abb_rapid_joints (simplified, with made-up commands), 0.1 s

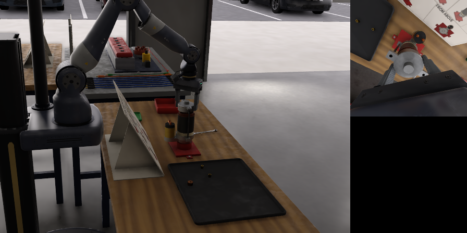R joints 0 39 86 0 56 -50, 526 -1 203, -1 0 -100, -77 64 1, 71. Torso joints 587. Base. Camera 40 -1538 783, 26 90 -36, 97 -26 4
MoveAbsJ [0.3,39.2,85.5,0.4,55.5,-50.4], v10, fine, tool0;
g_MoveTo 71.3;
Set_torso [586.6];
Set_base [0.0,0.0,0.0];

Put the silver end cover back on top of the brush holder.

MoveAbsJ [0.3,39.7,85.7,0.3,54.9,-50.4], v30, fine, tool0;
g_MoveTo 61.3;
